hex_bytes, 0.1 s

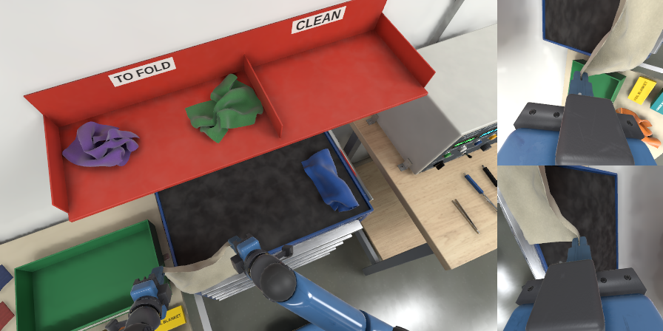R -55 827 172, -46 72 52, -28 -67 69, 2. L -257 827 93, -11 73 67, 27 67 -69, 2. Base. Camera 991, -2 90 44, 100 2 0

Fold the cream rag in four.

7DE7E487D7EA7FD7F8FFF7EE81F87D819801805FFF800800800
